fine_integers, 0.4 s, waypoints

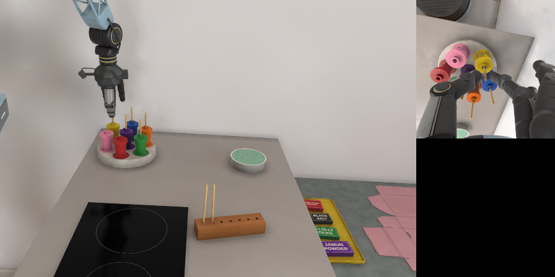R 495 332 163, 4 7 -100, 14 99 8, 13, tips 0 -20 176, 30 99 174, 0 16 178, -30 102 173. Camera 452 -1009 687, 27 86 -43, 96 -27 7
49472,33172,16294,2195,30991,1184,1286,0,-1998,17569,3034,9875,17417,0,1618,17782,-3034,10208,17319

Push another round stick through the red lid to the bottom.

50345,31271,19703,2193,30993,1182,2566,0,-2513,17568,3034,12342,15785,0,2339,17763,-3034,12369,15766
